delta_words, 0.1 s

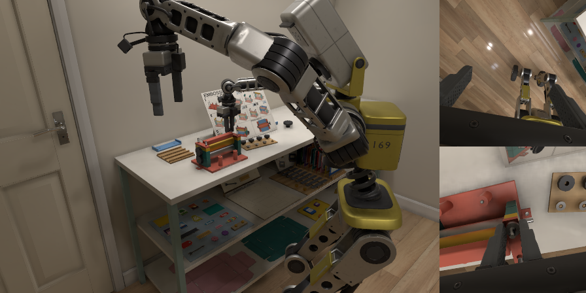R 24 498 1422, 0 100 0, 77 0 64, 20. L -128 180 722, 0 100 0, 25 0 97, 110. Base. Camera 622, -2 38 93, 100 5 0

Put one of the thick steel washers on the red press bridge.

R down 1 away 2 tipaway 0 close 10 L right 0 B500500500
